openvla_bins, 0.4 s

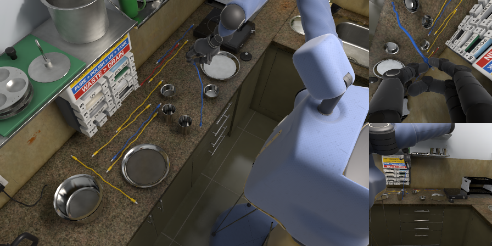R 42 -298 1478, -42 21 88, -90 -21 -38, 0, tips 0 -16 171, 15 4 173, -15 -26 119. Base. Camera 1502, 0 -55 -83

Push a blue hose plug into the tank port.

128 128 128 128 128 128 0 128 128 128 128 128 128 128 128 128 128 128 128
